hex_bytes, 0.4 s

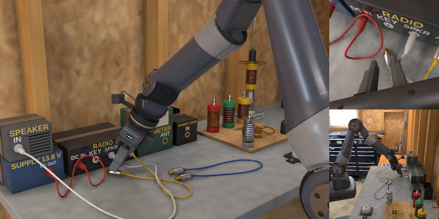R -115 360 828, -48 87 11, 23 0 97, 22. Camera 1256, 0 26 97, 100 0 0

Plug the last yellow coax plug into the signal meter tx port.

7D48568598088007F5CC9
